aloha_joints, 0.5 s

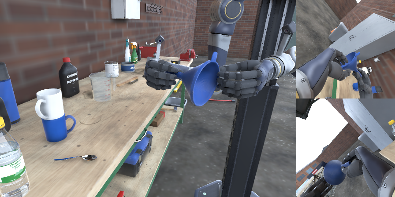R joints 63 7 -13 97 93 -72 5, 471 -324 295, 50 86 0, 85 -49 17, 8, tips 15 34 124, 21 56 126, 3 58 125, -13 51 121, -28 53 109. L joints 4 29 -65 99 -13 -36 135, 461 -207 302, 16 -99 -5, -97 -16 19, 22, tips 15 -31 123, 21 -68 125, 4 -69 125, -12 -69 122, -28 -70 109. Torso joints 749. Camera 989 -226 422, -88 -30 -36, -32 95 1
[0.076, 0.503, -1.128, 1.722, -0.228, -0.631, 2.361, 0.23, 0.015, -0.031, 0.123, 0.021, -0.068, 0.125, 0.004, -0.069, 0.125, -0.012, -0.069, 0.122, -0.028, -0.070, 0.109, 1.099, 0.128, -0.229, 1.695, 1.630, -1.254, 0.087, 0.08, 0.015, 0.034, 0.124, 0.021, 0.056, 0.126, 0.003, 0.058, 0.125, -0.013, 0.051, 0.121, -0.028, 0.053, 0.109, 0.749]

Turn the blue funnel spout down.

[-0.023, 0.550, -1.089, 1.659, -0.286, -0.647, 2.450, 0.28, 0.015, -0.026, 0.124, 0.021, -0.068, 0.126, 0.004, -0.068, 0.125, -0.012, -0.068, 0.122, -0.028, -0.071, 0.109, 1.099, 0.129, -0.229, 1.697, 1.630, -1.255, 0.090, 0.00, 0.016, 0.051, 0.118, 0.020, 0.045, 0.121, 0.004, 0.048, 0.121, -0.013, 0.052, 0.121, -0.028, 0.053, 0.109, 0.748]
